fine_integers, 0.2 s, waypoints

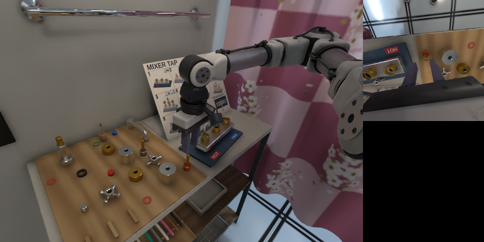R 569 81 99, -1 -1 -100, -30 95 -1, 33. Base. Camera 232 351 451, 70 -49 -53, -54 -84 5
56947,8065,9926,4760,-30935,108,3251,0,0,0

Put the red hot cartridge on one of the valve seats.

56590,8773,9072,4764,-30926,27,3251,-6,-3,0
